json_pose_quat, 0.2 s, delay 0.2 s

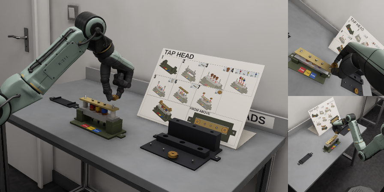R 591 -84 142, 0 1 -100, 100 7 0, 10, tips 19 37 148, 21 77 150, 8 54 76, -14 51 68. Camera -70 -858 453, 69 66 -29, 71 -71 6
{"arm": {"position": [0.591, -0.084, 0.142], "rotation": [0.002, -0.682, -0.731, -0.003], "gripper": 0.010, "thumb": [0.019, 0.037, 0.148], "index": [0.021, 0.077, 0.150], "middle": [0.008, 0.054, 0.076], "ring": [-0.014, 0.051, 0.068]}}

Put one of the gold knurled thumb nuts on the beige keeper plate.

{"arm": {"position": [0.591, -0.081, 0.136], "rotation": [0.002, -0.669, -0.743, -0.003], "gripper": 0.000, "thumb": [0.021, 0.055, 0.143], "index": [0.023, 0.060, 0.145]}}
